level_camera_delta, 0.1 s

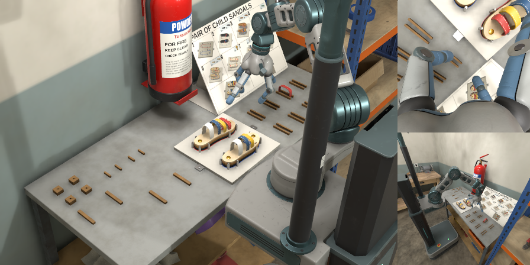R 182 1160 1623, -12 99 -10, -74 -2 67, 63, tips 0 -41 157, 124 0 139, 0 41 158, -122 0 140. Base. Camera 1263, 0 63 77, 100 0 0

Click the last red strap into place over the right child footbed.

R541499540500500499501t500500500i500500500m500500500r499500499 B500500500
